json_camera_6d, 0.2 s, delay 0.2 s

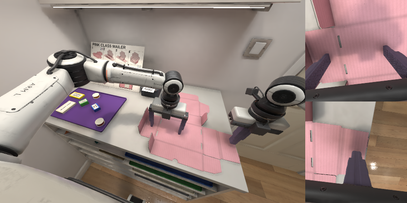R 339 163 426, 4 73 68, 95 19 -26, 0. L 64 128 504, 0 73 68, 95 21 -23, 128. Base. Head 17 43. Camera 452, 0 -73 -68
{"right": {"position": [0.339, 0.163, 0.426], "rotation": [0.319, -0.652, 0.688, 0.947, 0.190, -0.259], "gripper": 0.000}, "left": {"position": [0.064, 0.128, 0.504], "rotation": [0.313, -0.647, 0.695, 0.950, 0.213, -0.229], "gripper": 0.128}, "base": [0.000, 0.000, 0.000], "head": [0.302, 0.751]}

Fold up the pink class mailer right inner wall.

{"right": {"position": [0.375, 0.190, 0.422], "rotation": [0.319, -0.648, 0.692, 0.940, 0.120, -0.321], "gripper": 0.000}, "left": {"position": [0.065, 0.134, 0.509], "rotation": [0.318, -0.645, 0.695, 0.948, 0.217, -0.232], "gripper": 0.128}, "base": [0.000, 0.000, 0.001], "head": [0.300, 0.750]}
